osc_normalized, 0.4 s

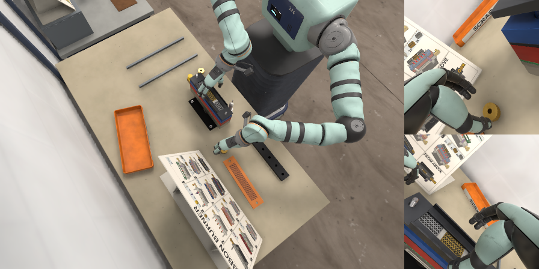R 513 117 174, 0 -1 -100, 100 6 0, 66, tips 12 0 104, 18 78 105, 3 78 105. L 563 308 52, -1 0 -100, -98 20 1, 44, tips 13 -11 105, 17 -68 105, 3 -68 105. Base. Camera 782 453 940, -18 -26 -95, -85 52 2

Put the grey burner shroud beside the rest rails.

[-0.002, -0.004, -0.050, 0.000, 0.005, 0.001, -0.64, 0.000, 0.000, 0.000, 0.000, 0.000, 0.000, 0.000, 0.000, 0.000, 0.000, 0.000, 0.000, 0.000, 0.000, 0.000, -0.10, 0.000, 0.000, 0.000, 0.000, 0.000, 0.000, 0.000, 0.000, 0.000, 0.000, 0.000, 0.000]
